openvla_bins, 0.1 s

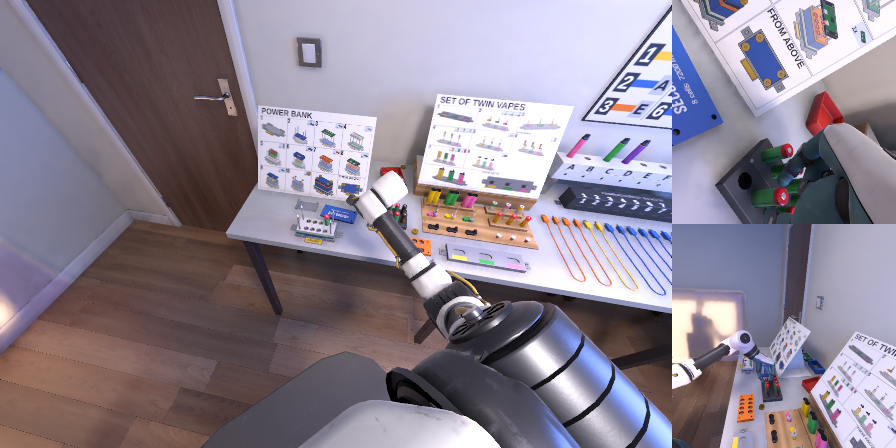R 160 -42 830, 24 62 74, -7 -75 65, 12, tips 15 28 124, 15 66 125, 7 44 74, -10 40 66, -21 39 59. Base. Head -32 47. Camera 646, 2 -66 -75

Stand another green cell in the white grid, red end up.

128 128 128 128 128 128 30 128 130 128 128 127 128 128 128 128 128 128 128 128 128 128 128 128 128 128 128
